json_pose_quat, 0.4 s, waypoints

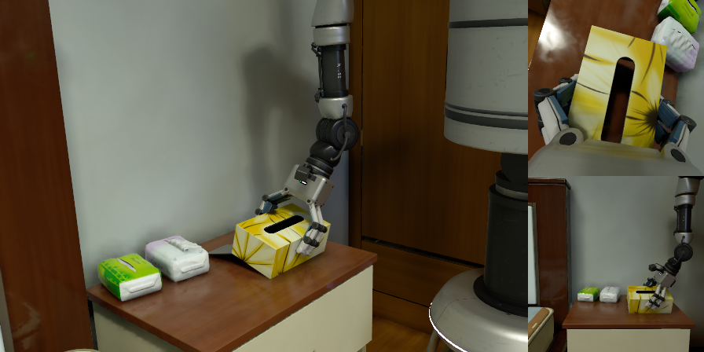R 425 254 49, 22 50 -84, 97 0 26, 112. Camera -295 1085 472, 65 -71 -25, -74 -67 -4
{"arm": {"position": [0.425, 0.254, 0.049], "rotation": [0.095, -0.652, -0.702, -0.271], "gripper": 0.112}}

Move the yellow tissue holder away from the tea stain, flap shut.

{"arm": {"position": [0.419, 0.266, 0.111], "rotation": [0.096, -0.653, -0.701, -0.268], "gripper": 0.107}}
